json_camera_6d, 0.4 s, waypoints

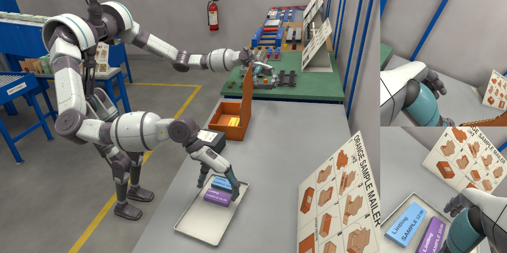R 96 222 992, 4 92 40, 87 16 -46, 114, tips 21 -9 153, 30 126 155, 6 125 155. L 388 -224 1467, -24 82 -52, -95 -8 30, 57, tips 21 -19 153, 30 -96 155, 5 -97 154. Base. Camera 1565, -10 -85 -51
{"right": {"position": [0.096, 0.222, 0.992], "rotation": [0.489, -0.366, 0.792, 0.871, 0.158, -0.465], "gripper": 0.114, "thumb": [0.021, -0.009, 0.153], "index": [0.030, 0.126, 0.155], "middle": [0.006, 0.125, 0.155]}, "left": {"position": [0.388, -0.224, 1.467], "rotation": [-0.201, -0.569, -0.797, -0.951, -0.084, 0.299], "gripper": 0.057, "thumb": [0.021, -0.019, 0.153], "index": [0.030, -0.096, 0.155], "middle": [0.005, -0.097, 0.154]}, "base": [0.000, 0.000, 0.000]}

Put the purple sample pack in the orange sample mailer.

{"right": {"position": [0.101, 0.246, 1.008], "rotation": [0.481, -0.367, 0.796, 0.875, 0.154, -0.458], "gripper": 0.088, "thumb": [0.021, 0.005, 0.154], "index": [0.030, 0.111, 0.155], "middle": [0.006, 0.111, 0.154]}, "left": {"position": [0.388, -0.223, 1.467], "rotation": [-0.201, -0.569, -0.798, -0.950, -0.084, 0.299], "gripper": 0.057, "thumb": [0.021, -0.019, 0.153], "index": [0.030, -0.096, 0.155], "middle": [0.005, -0.097, 0.155]}, "base": [0.000, 0.000, 0.000]}
